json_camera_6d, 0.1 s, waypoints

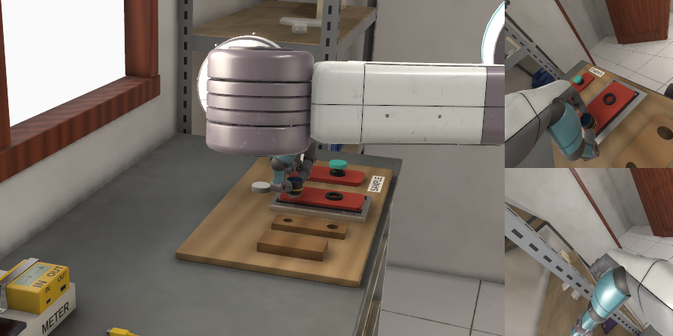R 194 -429 1644, -59 12 80, 79 -7 60, 119, tips 21 -14 152, 30 130 154, 6 130 155. L 75 38 1390, -5 95 31, -50 25 -83, 22, tips 24 -29 133, 25 -88 135, 9 -54 92. Camera 535, 4 -95 -32
{"right": {"position": [0.194, -0.429, 1.644], "rotation": [-0.129, -0.990, 0.050, 0.794, -0.073, 0.603], "gripper": 0.119, "thumb": [0.021, -0.014, 0.152], "index": [0.030, 0.130, 0.154], "middle": [0.006, 0.130, 0.155]}, "left": {"position": [0.075, 0.038, 1.390], "rotation": [0.864, 0.196, -0.464, -0.501, 0.249, -0.828], "gripper": 0.022, "thumb": [0.024, -0.029, 0.133], "index": [0.025, -0.088, 0.135], "middle": [0.009, -0.054, 0.092]}}

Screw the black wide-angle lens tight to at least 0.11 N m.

{"right": {"position": [0.194, -0.429, 1.644], "rotation": [-0.129, -0.990, 0.050, 0.795, -0.073, 0.603], "gripper": 0.119, "thumb": [0.021, -0.014, 0.152], "index": [0.030, 0.130, 0.154], "middle": [0.006, 0.130, 0.155]}, "left": {"position": [0.075, 0.037, 1.391], "rotation": [0.969, 0.122, -0.217, -0.244, 0.303, -0.921], "gripper": 0.022, "thumb": [0.024, -0.028, 0.133], "index": [0.025, -0.087, 0.135], "middle": [0.009, -0.055, 0.092]}}
